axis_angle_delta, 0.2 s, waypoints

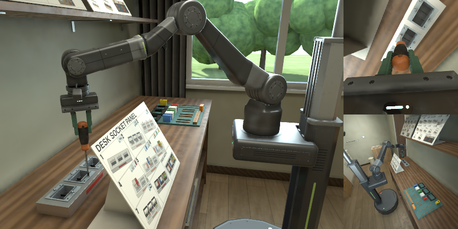R 670 338 221, 0 0 -100, 82 57 0, 31. Base. Camera 216 1050 541, 20 -93 -32, -98 -21 0

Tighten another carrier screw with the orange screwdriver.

position: -0.1 -0.1 -0.2; rotation: 0.01 -0.01 -1.00 29.5; gripper: 2.1
base: 0.0 0.0 0.0
